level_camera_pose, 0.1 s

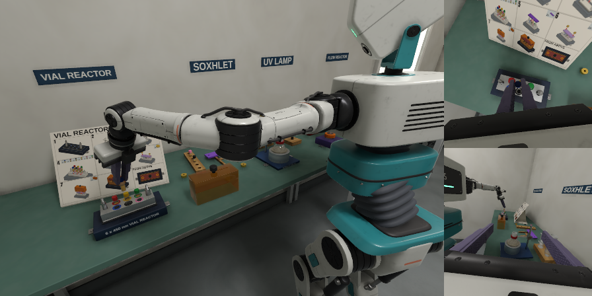R 520 247 1024, -96 7 -28, -28 -2 96, 128. L -349 346 569, -38 88 30, 60 -1 80, 16. Base. Camera 1331, -2 41 91, 100 5 0
R630562506404507472472498596128 L413587392462588530560499580016 B500500500

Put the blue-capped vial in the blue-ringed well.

L408592386461587529559500581011
